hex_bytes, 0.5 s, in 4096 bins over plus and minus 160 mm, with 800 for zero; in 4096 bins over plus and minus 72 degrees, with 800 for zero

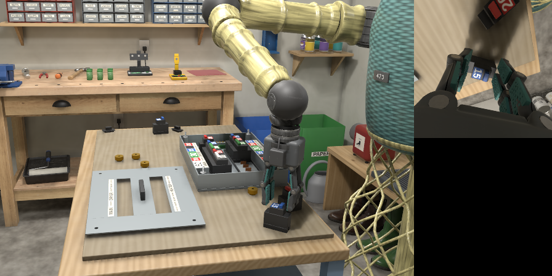R 179 444 937, 0 100 1, 87 0 -49, 48. Base. Camera 528, 1 31 95, 100 -2 0

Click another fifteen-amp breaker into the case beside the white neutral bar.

7FC7FE86680080080091B800800800
